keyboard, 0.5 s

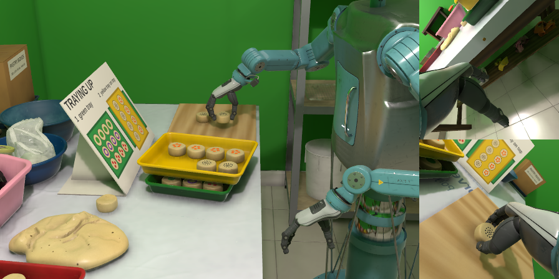R 39 611 1652, 0 100 0, -100 0 5, 45, tips 16 16 124, 21 76 125, 4 76 125. L 243 753 1079, 0 100 0, 100 0 4, 96, tips 15 12 123, 21 -106 124, 4 -106 125. Base. Camera 1449, 0 39 92, 100 1 0

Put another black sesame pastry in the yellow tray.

R> a22 r57 s76 q8 x17 thumb -1 2 0
